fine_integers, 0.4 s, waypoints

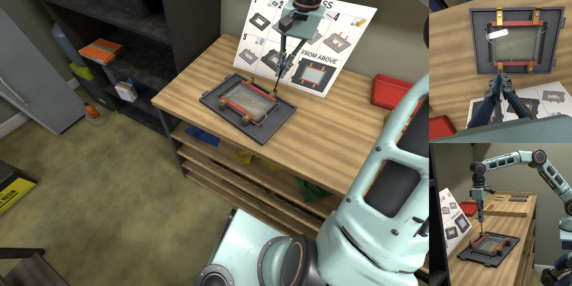R 540 236 1023, -1 0 -100, -2 100 0, 4. Base. Head 30 58. Camera -21 170 1393, 46 27 -85, 51 -86 0
53956,23585,102340,317,-31348,41,397,0,0,0,5298,10136

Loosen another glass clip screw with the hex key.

54071,24336,104020,-5652,-30866,124,0,-3,-11,0,5303,10138
